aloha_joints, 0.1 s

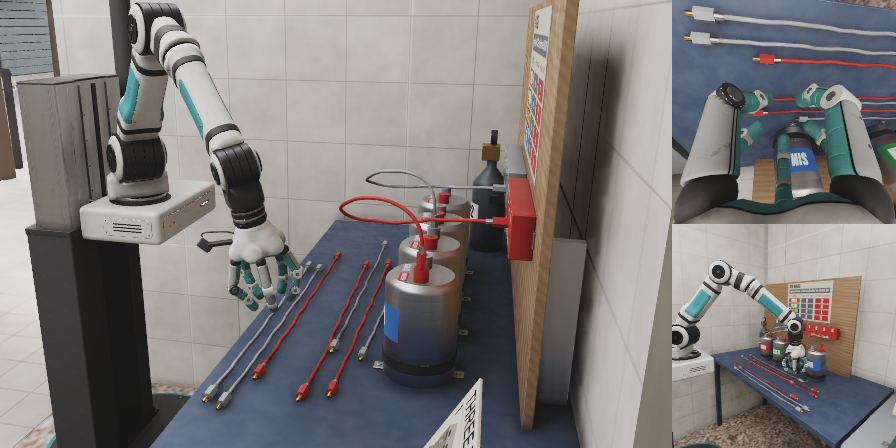R joints 43 28 100 16 50 -94, 505 -337 156, 18 12 -98, 74 64 22, 54, tips 0 -35 147, 33 -10 146, 20 28 147, -21 28 146, -33 -11 147. Torso joints 605. Base. Camera 868 -1380 635, -21 93 -29, 97 23 0
[0.744, 0.496, 1.747, 0.282, 0.869, -1.636, 0.34, 0.000, -0.035, 0.147, 0.033, -0.010, 0.146, 0.020, 0.028, 0.147, -0.021, 0.028, 0.146, -0.033, -0.011, 0.147, 0.605, 0.000, 0.000, 0.000]

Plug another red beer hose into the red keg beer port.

[0.727, 0.600, 1.650, 0.224, 0.884, -1.838, 0.34, 0.000, -0.035, 0.147, 0.033, -0.010, 0.146, 0.020, 0.028, 0.146, -0.021, 0.028, 0.147, -0.033, -0.011, 0.147, 0.605, 0.000, 0.000, 0.000]
